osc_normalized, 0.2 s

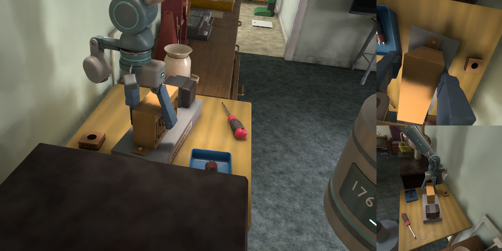R 512 -385 107, -1 0 -100, 76 -65 -1, 75. Base. Camera 672 227 519, -36 -75 -56, -92 39 7

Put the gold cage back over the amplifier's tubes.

[0.009, -0.008, 0.131, 0.000, 0.000, 0.000, -0.67, 0.000, 0.000, 0.000]
